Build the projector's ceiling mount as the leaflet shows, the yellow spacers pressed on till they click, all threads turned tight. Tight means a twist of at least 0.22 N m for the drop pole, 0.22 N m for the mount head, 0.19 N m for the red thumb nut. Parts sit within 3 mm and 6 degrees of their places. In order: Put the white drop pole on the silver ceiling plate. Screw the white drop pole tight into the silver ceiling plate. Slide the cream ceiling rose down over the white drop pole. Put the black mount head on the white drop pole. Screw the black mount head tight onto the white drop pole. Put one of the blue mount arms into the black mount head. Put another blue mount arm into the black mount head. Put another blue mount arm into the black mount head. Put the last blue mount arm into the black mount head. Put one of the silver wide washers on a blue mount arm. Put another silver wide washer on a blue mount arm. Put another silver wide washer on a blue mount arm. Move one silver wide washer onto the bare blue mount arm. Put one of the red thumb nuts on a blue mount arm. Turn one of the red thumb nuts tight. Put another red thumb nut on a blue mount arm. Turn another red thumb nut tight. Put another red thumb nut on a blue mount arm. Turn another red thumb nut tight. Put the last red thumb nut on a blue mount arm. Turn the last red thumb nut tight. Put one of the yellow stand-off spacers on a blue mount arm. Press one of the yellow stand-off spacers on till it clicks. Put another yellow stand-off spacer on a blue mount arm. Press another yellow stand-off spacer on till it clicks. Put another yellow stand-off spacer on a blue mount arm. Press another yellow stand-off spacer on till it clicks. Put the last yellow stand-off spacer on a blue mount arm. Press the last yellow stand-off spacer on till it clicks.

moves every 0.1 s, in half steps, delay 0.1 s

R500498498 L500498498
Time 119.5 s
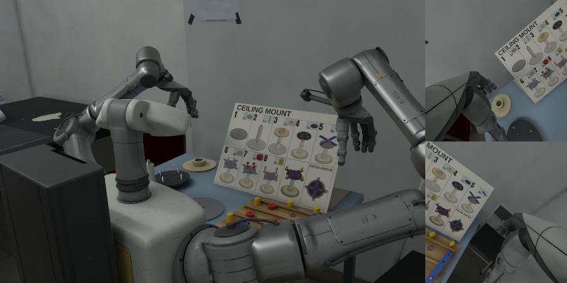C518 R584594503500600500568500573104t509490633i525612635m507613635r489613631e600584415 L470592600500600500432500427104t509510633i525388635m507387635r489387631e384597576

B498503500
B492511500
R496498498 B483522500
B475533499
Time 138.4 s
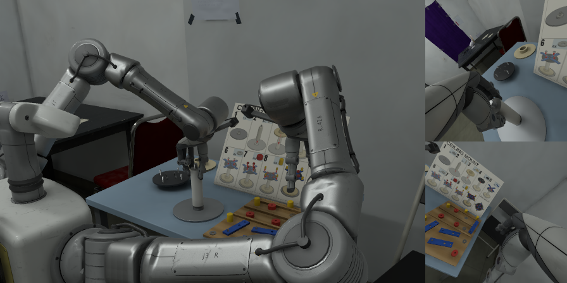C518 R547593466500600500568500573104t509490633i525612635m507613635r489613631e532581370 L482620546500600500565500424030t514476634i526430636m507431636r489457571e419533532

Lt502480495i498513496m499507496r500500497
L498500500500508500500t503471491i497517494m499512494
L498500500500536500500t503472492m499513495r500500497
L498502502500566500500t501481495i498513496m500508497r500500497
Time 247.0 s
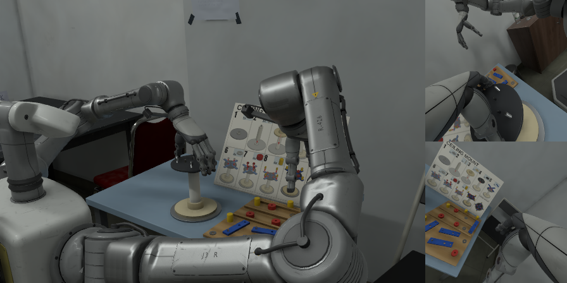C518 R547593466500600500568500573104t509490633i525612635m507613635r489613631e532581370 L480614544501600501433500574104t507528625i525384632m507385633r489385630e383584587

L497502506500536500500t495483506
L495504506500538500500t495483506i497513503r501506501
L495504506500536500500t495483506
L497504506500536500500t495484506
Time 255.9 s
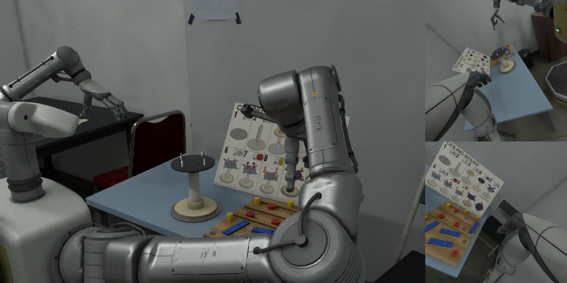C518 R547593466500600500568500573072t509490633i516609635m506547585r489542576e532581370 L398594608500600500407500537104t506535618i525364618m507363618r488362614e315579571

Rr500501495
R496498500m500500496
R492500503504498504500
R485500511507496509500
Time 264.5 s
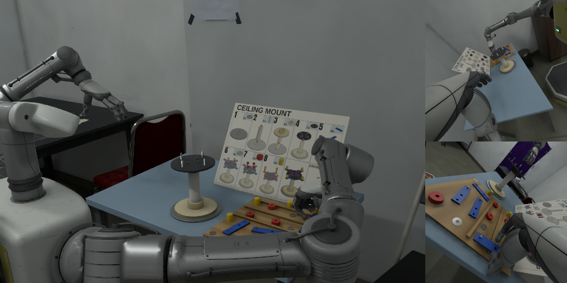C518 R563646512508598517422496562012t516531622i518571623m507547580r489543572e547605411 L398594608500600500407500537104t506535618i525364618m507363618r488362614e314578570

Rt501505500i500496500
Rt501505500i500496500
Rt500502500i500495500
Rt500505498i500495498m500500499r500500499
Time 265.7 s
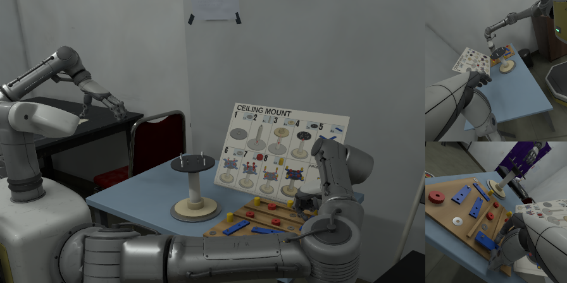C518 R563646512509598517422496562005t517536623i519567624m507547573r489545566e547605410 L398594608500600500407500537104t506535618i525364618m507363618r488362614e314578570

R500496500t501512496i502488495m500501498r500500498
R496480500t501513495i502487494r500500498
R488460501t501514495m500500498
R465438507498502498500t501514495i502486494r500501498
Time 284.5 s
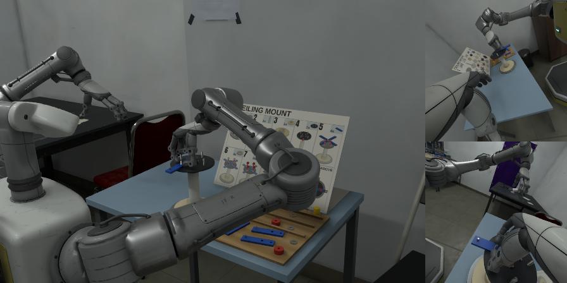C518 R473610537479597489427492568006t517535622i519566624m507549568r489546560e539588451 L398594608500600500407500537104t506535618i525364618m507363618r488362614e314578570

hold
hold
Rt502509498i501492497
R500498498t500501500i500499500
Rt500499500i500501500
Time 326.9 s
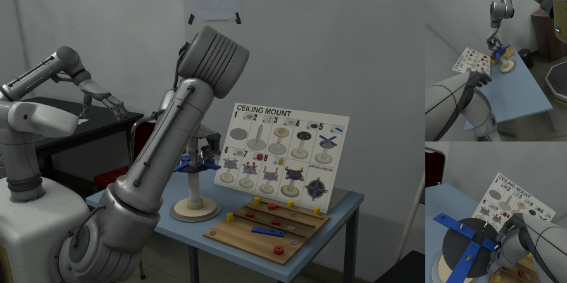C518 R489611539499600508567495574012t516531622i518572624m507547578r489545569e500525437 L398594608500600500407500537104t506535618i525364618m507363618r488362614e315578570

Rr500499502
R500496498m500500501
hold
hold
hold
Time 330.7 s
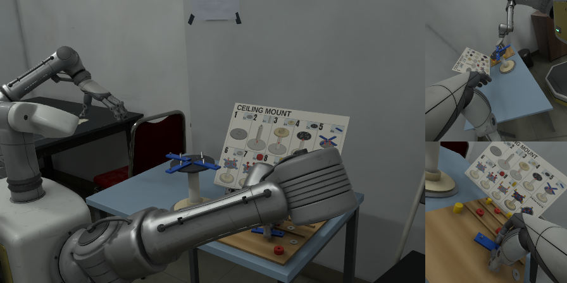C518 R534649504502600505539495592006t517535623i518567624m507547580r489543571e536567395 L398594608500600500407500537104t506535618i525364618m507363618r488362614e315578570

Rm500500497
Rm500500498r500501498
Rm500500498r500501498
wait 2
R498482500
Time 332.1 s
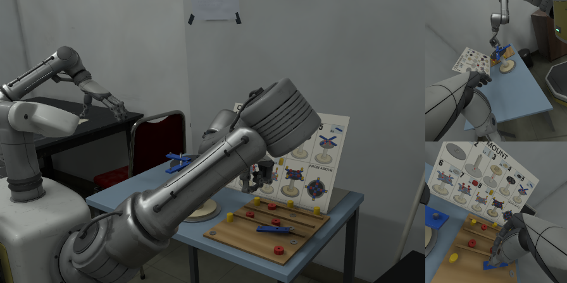C518 R522622517496600499583503555000t519544620i520558621m507547573r489545565e526545416 L398594608500600500407500537104t506535618i525364618m507363618r488362614e315578570

Rt500501502i500499503
R502498496i500496501
Rt501504500i501496499
Rt501506498i501494497m500500499r500500499
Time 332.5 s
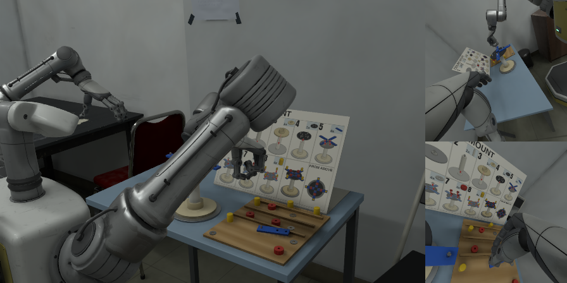C518 R519616521494600498592506539000t518543623i519558624m507547580r489544571e518537427 L398594608500600500407500537104t506535618i525364618m507363618r488362614e315578570

Rt501511495i502489494m500500497r500500497
R502500496500498500500t501511495i502488494
R511510485500492500500t500503497i501496496m500500499r500500499
R522522474502482498500t499492500i499509500m500500502r500500502
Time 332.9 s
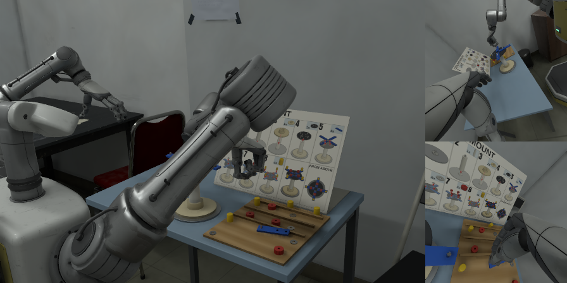C518 R519617521495600498591506541000t519545622i520556623m507547577r489544569e519537427 L397594608500600500407500537104t506535618i525364618m507363618r488362614e314578570

R535536465502468496500t498486501i498515501r500500503
R544548458502450496500t498487501i498514501m500500502
R551558450505434494500e553572402
R553562446507428495500e546576394
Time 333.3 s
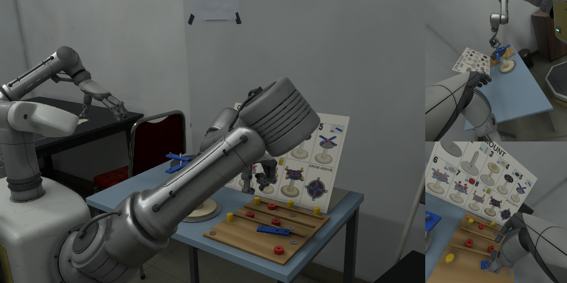C518 R527625514498600498577503564011t517532622i518570624m507547580r489544571e526545416 L398594608500600500407500537104t506535618i525364618m507363618r488362614e315578570

R549560448508436495500e532570404
R540554457506450497500i500499500
R525544472504470498500
R513532485502486500500t500501500
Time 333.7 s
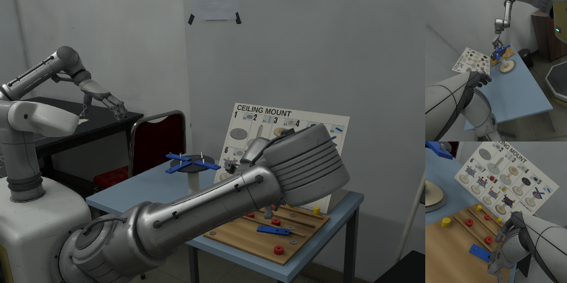C518 R536637505502600502544498590013t516530622i518571623m507547580r489544572e533558397 L398594608500600500407500537104t506535618i525364618m507363618r488362614e314577570

R505516492 L500498498
hold
hold
hold
hold
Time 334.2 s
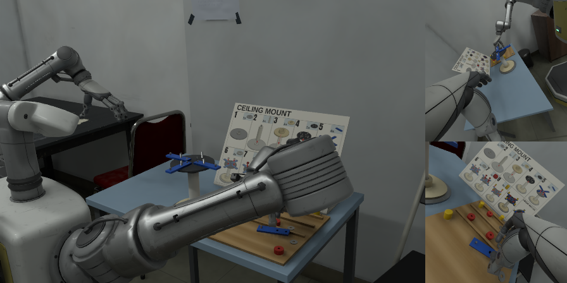C518 R537640503501600503541497591012t516531622i518571623m507547580r489544572e534562394 L398594608500600500407500537104t506535618i525364618m507363618r488362614e315577570

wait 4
R498514498513500489500
R496526496524500480500
R497532494522502482500
R497526494515500489500
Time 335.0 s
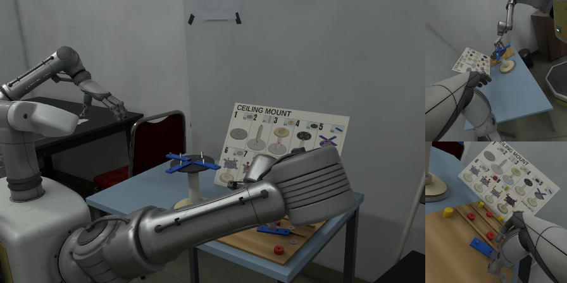C518 R537644504510599512541485590012t516531622i518571623m507547580r489544572e537570391 L398594608500600500407500537104t506535618i525364618m507363618r488362614e315577570

R498522498507500495500
R498516498t500501500i500499500
Rt501504500i501496500
R500504498
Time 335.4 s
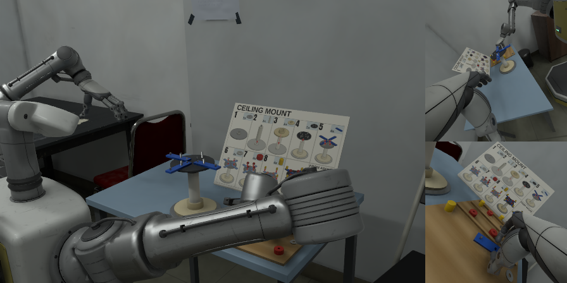C518 R537648504514598516540480589011t517531622i518571623m507547580r489544572e538573391 L398594608500600500407500537104t506535618i525364618m507363618r488362614e315577570

Rt501504500i500495500
Rt501504500i500498500
Rt500504499i500496498r500500499
Rm500500498r500500497
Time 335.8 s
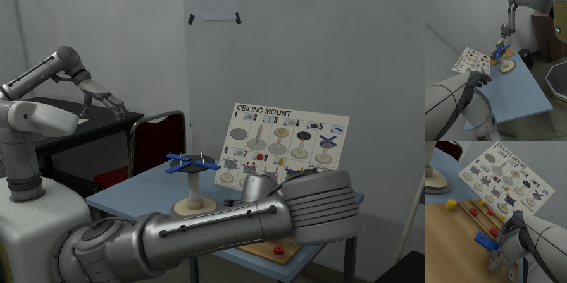C518 R537648504514598516540480589006t517535622i518567624m507547580r489544572e538573391 L398594608500600500407500537104t506535618i525364618m507363618r488362614e315577570

Rt501505498i501495498m500500497
Rm500500497r500500497
Rm500500498
hold
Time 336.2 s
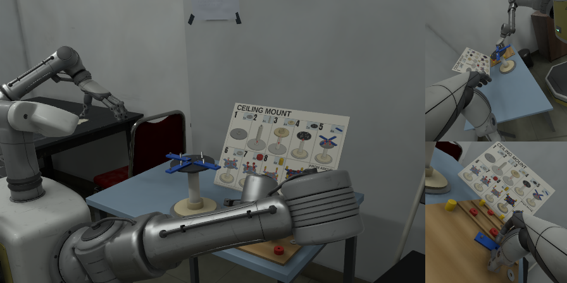C518 R537648504514598516540480589006t517535622i519567623m507547577r489544568e538573391 L398594608500600500407500537104t506535618i525364618m507363618r488362614e315577570

hold
R500498498
R500496498
R498494498
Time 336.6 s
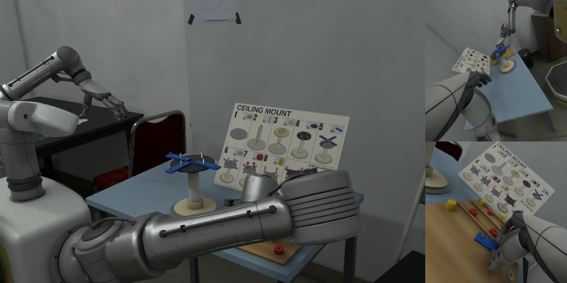C518 R537648504514598516540480589006t517535622i519567623m507547576r489544567e538573391 L398594608500600500407500537104t506535618i525364618m507363618r488362614e315577570

R498490498t500507499i501493498m500500498r500501499
R498486498t500507498r500501498
R500484498t500508498i501492497m500500498
R500488498t500509497i501491496m500500498r500500498
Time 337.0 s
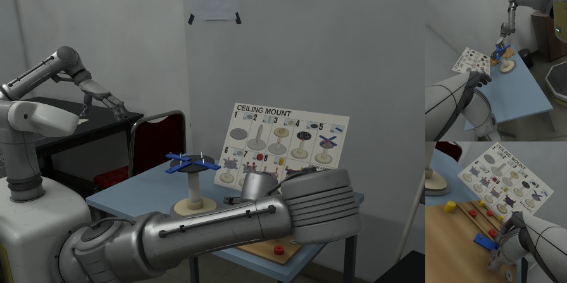C518 R537646504514598516540480589006t517535622i519567624m507547574r489545566e538572390 L398594608500600500407500537104t506535618i525364618m507363618r488362614e315577570

Rt501510497i502490496
Rt501511496i502489495m500501498r500501498
Rt501512496i502488495
Rt501512496i502487494m500501498
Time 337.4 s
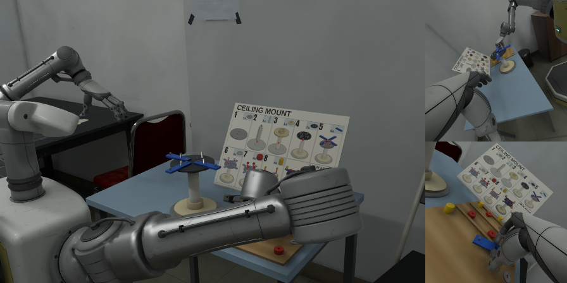C518 R537645504514598516540480589006t517535623i519567624m507548572r489545564e537572390 L398594608500600500407500537104t506535618i525364618m507363618r488362614e315577570

Rt501513495r500500499
Rt501514495i502486493m500500498r500500498
Rt501515495i502485493r500501498
Rt501516494i502485492m500500498
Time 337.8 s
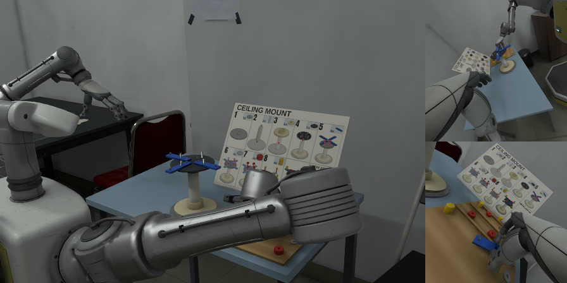C518 R537645504514598516540480589006t517535623i519567624m507548570r489546562e537572390 L398594608500600500407500537104t506535618i525364618m507363618r488362614e315577570

Rt501516494
R498496500t501516494r500500499
R498480500500502500500t501516494
R494462503500506500500t501516494
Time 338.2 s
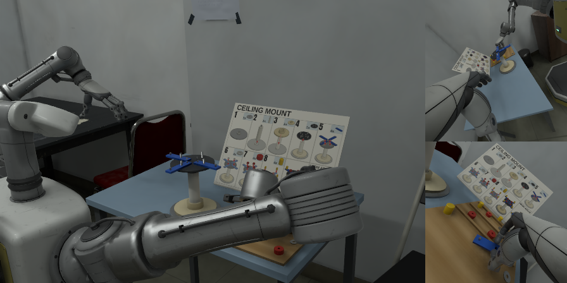C518 R537644504514598516541480589006t517535623i519567624m507548568r489546560e537571390 L398594608500600500407500537104t506535618i525364618m507363618r488362614e315577570

R482440517500518504500t501516494e487454531
R469428533497534508500t501516494e486436567
R458416548495554512500t501516494e477416602
R447410558493568515500t501516494
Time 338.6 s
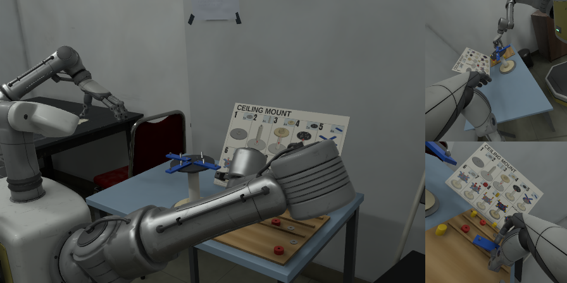C518 R533633508512598513556483581006t517535623i519566624m507548568r489546560e535564395 L398594607500600500407500537104t506535618i525364618m507363618r488362614e315578570

R442408563494580518500t501516494
R440410563496588518500t501516494e423398650
R436414567500594520500t501516493e409410649
R432420568504596520500t501516493e401430644
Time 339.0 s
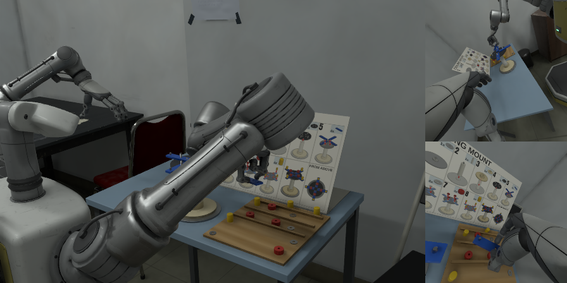C518 R521615521503600506593495537006t517535623i519567624m507548568r489546560e525544422 L398594608500600500407500537104t506535618i525364618m507363618r488362614e315578570

R425434572506596521500t501516494e402452638
R421446575510594519500t501516494e402472634
R419464579513586515500t501516494e405490626
R419478579513576511500t501516494e407504618
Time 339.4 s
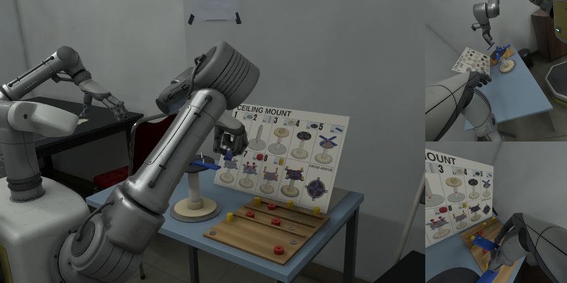C518 R506602537494599513595510471006t517535623i519567624m507548568r489546560e505532449 L398594608500600500407500537104t506535618i525364618m507363618r488362614e315577570

R423490574511562509500t501516494e419514603
R434500560509546507500t501516494e422514584
R456510542506528503500t501516494e433510558
R474512526504514500500t501516494e454508538
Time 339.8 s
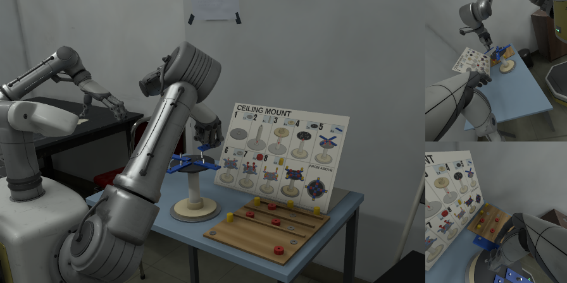C518 R491601552496597522575518436006t517535623i519567624m507548568r489546560e488533469 L398594608500600500407500537104t506535618i525364618m507363618r488362614e315577570

R489508511504506500500t501516494
Rt501516494
Rt501516494
R500498496t501516493
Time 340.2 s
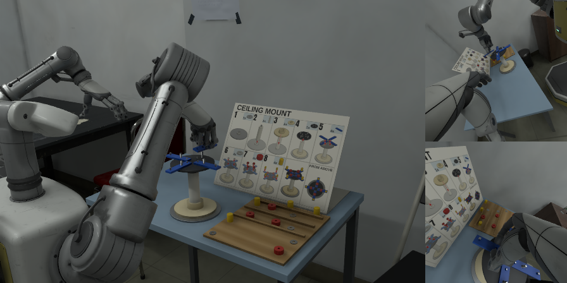C518 R489603555497597524572519433006t517535623i519567624m507548568r489546560e482534473 L398594608500600500407500537104t506535618i525364618m507363618r488362614e315577570

Rt501516493
Rt501516494
Rt501516494
Rt501516494
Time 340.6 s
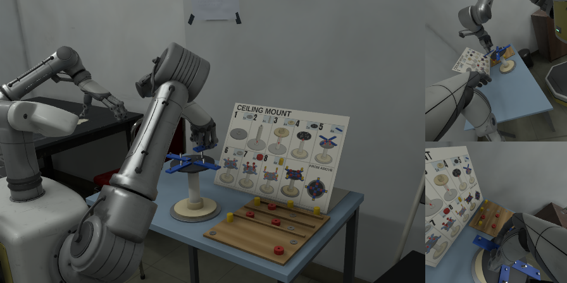C518 R489603555496597524572519433006t517535623i519567624m507548568r489546560e482534473 L398594608500600500407500537104t506535618i525364618m507363618r488362614e315577570

Rt501516494
Rt501516494
Rt501516494
Rt501516494
Rt501516494
R498502496500498498500t501516494
R498504496503496494500t501516494
R498506496505496492500t501516494
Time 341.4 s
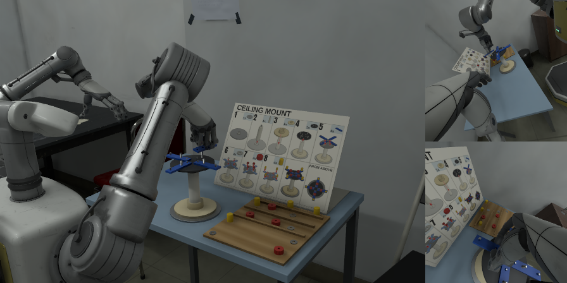C518 R489604555497597524573519434006t517535623i519567624m507548568r489546560e482534473 L398594608500600500407500537104t506535618i525364618m507363618r488362614e315577570

R498506496505496494500t501516494
R500504496502498496500t501516493
R500502496t501516493
R498502498t501516494
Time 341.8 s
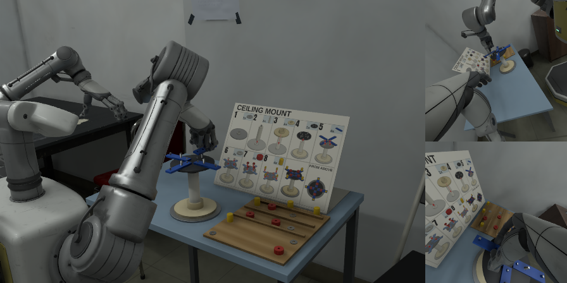C518 R489605555500596526575517436006t517535623i519567624m507548568r489546560e482533472 L398594608500600500407500537104t506535618i525364618m507363618r488362614e315577570

R498502498t501516494
Rt501516494
R498500498t501516494
R498500498498500498500t501516494
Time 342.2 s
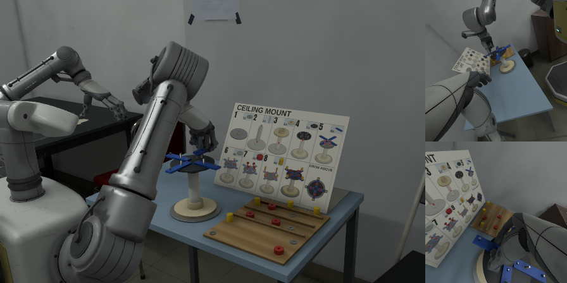C518 R488606555500596526575517436006t517535623i519567624m507548568r489546560e482533473 L398594608500600500407500537104t506535618i525364618m507363618r488362614e315577570

R496500500495500493500t501516494
R496500500489500487500t501516494
R496500500486500481500t501516494e449510534
R496500500484500478500t501516494
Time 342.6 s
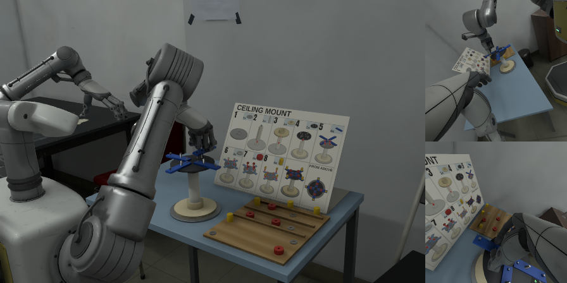C518 R488606555506598521576509435006t517535623i519567624m507548568r489546560e479534475 L398594608500600500407500537104t506535618i525364618m507363618r488362614e315577570

R496500502484500478500t501516494
R498504500487500485500t501516494
R500508498493500491500t501516493
R500510496498500496500t501516493
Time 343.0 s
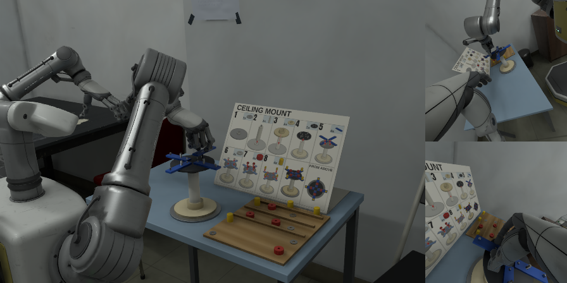C518 R488607556519598511576492435006t517535623i519567624m507548568r489546560e470537481 L398594608500600500407500537104t506535618i525364618m507363618r488362614e315578570

R500510496500500498500t501516494
R500508496t500516494
R500508496t500516494
R500508496t500516494
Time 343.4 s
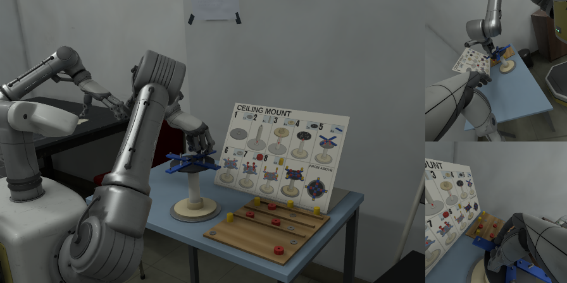C518 R488609555520597510576491435006t517535623i519567624m507548568r489546560e469538482 L398594608500600500407500537104t506535618i525364618m507363618r488362614e315578570

R500508496t500516494
Rt500516494
R500502498t500516494
Rt500516494
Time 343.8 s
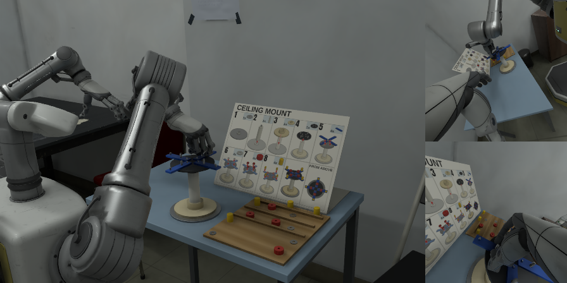C518 R488610555520597510576491435006t517535623i519567624m507548568r489546560e470538483 L398594608500600500407500537104t506535618i525364618m507363618r488362614e315578570

Rt500516494
Rt500512496i502488495
Rt500504499i501496499
R500498496t500499500i500501500
hold
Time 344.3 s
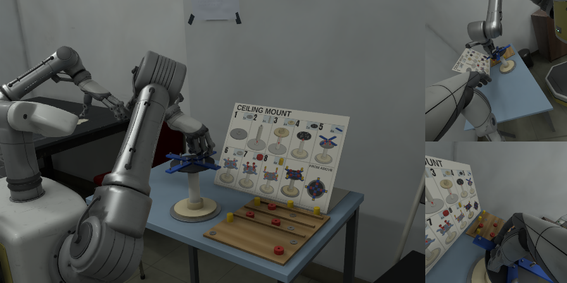C518 R488611555520597510576491435006t517536623i519567625m507548568r489546560e470538483 L398594608500600500407500537104t506535618i525364618m507363618r488362614e315578570

Rt500498500i500502500
hold
Rt499496500i499503500m500499503r500499503
Ri499503499m500499507r500498506
Rm500498508r500497507
Rm500500507r500499506
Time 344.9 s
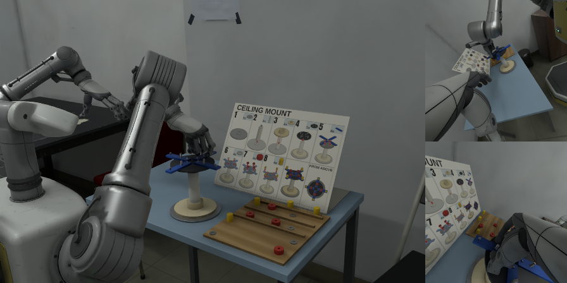C518 R488611555520597510576491435011t516531623i518570624m507547572r489545563e470538483 L398594608500600500407500537104t506535618i525364618m507363618r488362614e315578570

Rm499500505r500500505
R500494498r500500503e492502505
R500480496e482494500
R505466490t500501499i500499500e485488491
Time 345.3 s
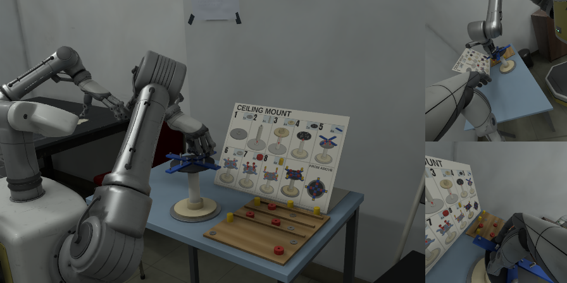C518 R488610555520597510576491435013t516530623i518572624m506547579r489544571e469538483 L398594608500600500407500537104t506535618i525364618m507363618r488362614e315577570

R523460470500498502500e508478473
R547462448498496502500e534468455
R571470424498496504500e554462436
R580478411495496506500e563464425
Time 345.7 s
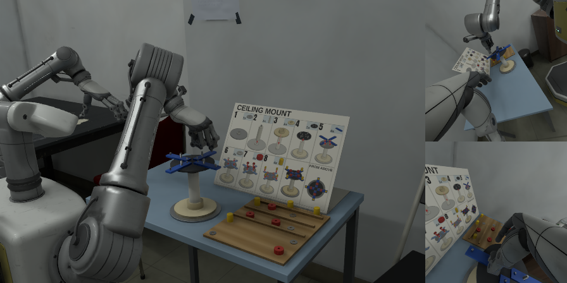C518 R493603550519598510577491437011t517531622i518571624m506546579r489543571e471532476 L398594608500600500407500537104t506535618i525364618m507363618r488362614e315578570

R584490407495494506500e569470422
R587504405493494505500e571480422
R584522409493494507500e571492428
R582536411493492507500e570502432
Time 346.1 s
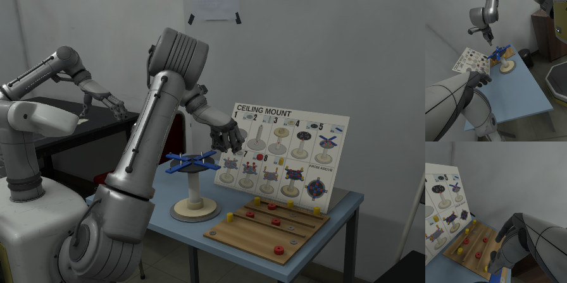C518 R510601532515599508580493440011t517531622i518571624m506546579r489543571e485525459 L398594608500600500407500537104t506535618i525364618m507363618r488362614e315577570

R580552415493492507500e568510440
R576564416493492505500
R571574422493494505500
R567578428493494505500
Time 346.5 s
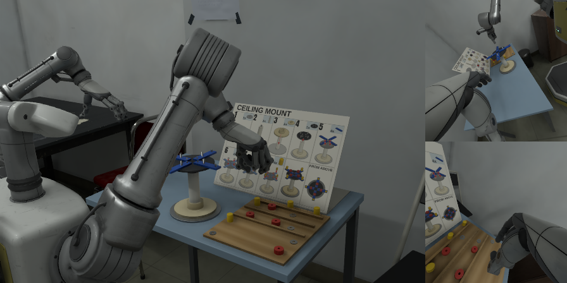C518 R526612514509600504584495445011t517531622i518571624m506546579r489543571e499526444 L398594608500600500407500537104t506535618i525364618m507363618r488362614e315578570

R564584429495494506500e586554455
R560586433495494506500e601576449
R558586437495494506500e599586448
R549576446e576576458
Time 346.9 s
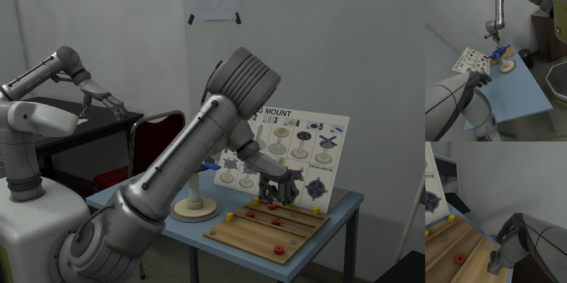C518 R539629500504600500586496449011t517531622i518571624m506546579r489543571e516537434 L398594608500600500407500537104t506535618i525364618m507363618r488362614e315578570

R531560463e548554476
R516542477500498500500e531540491
R507522491e518524498
R502508496500500500500
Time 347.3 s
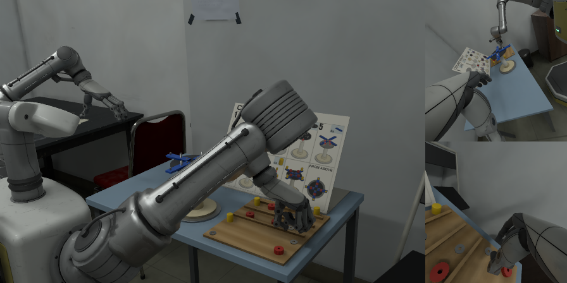C518 R546642492503600499587497451011t517531622i518571624m506546579r489543571e528549427 L398594608500600500407500537104t506535618i525364618m507363618r488362614e315578570

hold
hold
hold
hold
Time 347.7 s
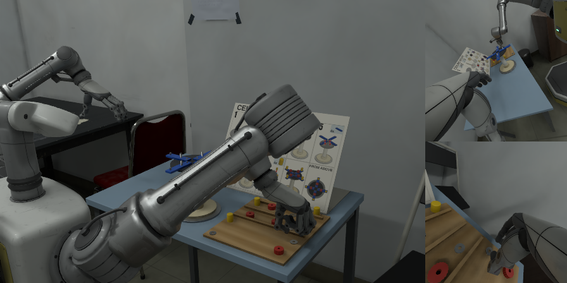C518 R547644491503600499587497451011t517531622i518571624m506546579r489543571e529550427 L398594608500600500407500537104t506535618i525364618m507363618r488362614e314577570

hold
R500514498
R500528498
R500532496
R500524496e514524505
R498512498e512520503
